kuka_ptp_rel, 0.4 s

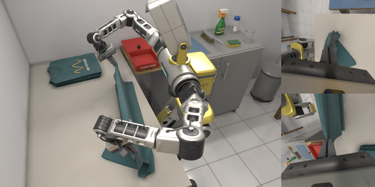R joints 120 60 -117 105 -57 107 -46, 327 -295 967, -47 0 -88, 88 -1 -47, 4. L joints 128 61 -128 102 122 -106 -55, 332 329 967, -47 0 -88, 88 -1 -47, 4. Torso joints 339. Base. Camera 407 828 1748, -15 -72 -68, -98 21 -1

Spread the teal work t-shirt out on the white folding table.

R: PTP_REL {A1 -4.37, A2 -4.22, A3 -0.59, A4 -7.11, A5 0.24, A6 0.00, A7 -3.71}
R: GRIP(6.6)
L: PTP_REL {A1 -5.54, A2 -5.06, A3 -0.06, A4 -7.43, A5 0.78, A6 0.35, A7 -3.54}
L: GRIP(5.9)
